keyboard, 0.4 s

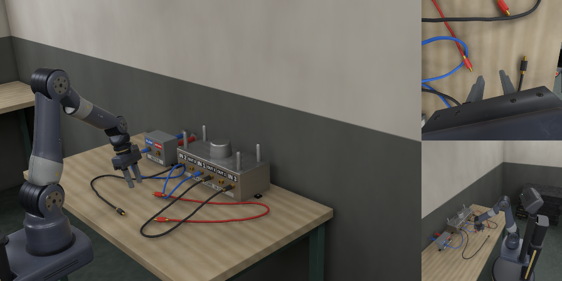R -335 848 1782, 23 97 -12, -52 2 -86, 36. Base. Camera 938, -2 36 93, 100 6 0

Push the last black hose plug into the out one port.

> a46 f22 s63 e18
